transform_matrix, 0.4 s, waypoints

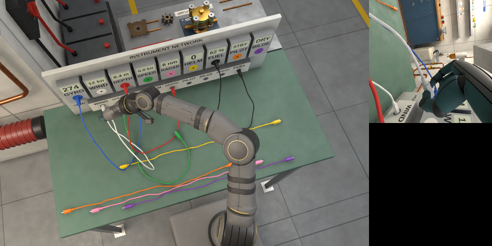R 556 289 198, 50 24 -83, -21 97 15, 3, tips 15 28 91, 15 49 93, 5 38 52. Base. Camera 71 149 1181, 35 -10 -93, -29 -96 -1
matrix: -0.841 -0.213 0.497 0.556 -0.102 0.965 0.242 0.289 -0.531 0.152 -0.833 0.198; gripper: 0.003; thumb: 0.015 0.028 0.091; index: 0.015 0.049 0.093; middle: 0.005 0.038 0.052
base: 0.000 0.000 0.000

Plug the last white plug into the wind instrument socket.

matrix: -0.881 0.002 0.474 0.603 0.084 0.985 0.152 0.317 -0.466 0.174 -0.867 0.184; gripper: 0.000; thumb: 0.016 0.039 0.085; index: 0.018 0.037 0.086
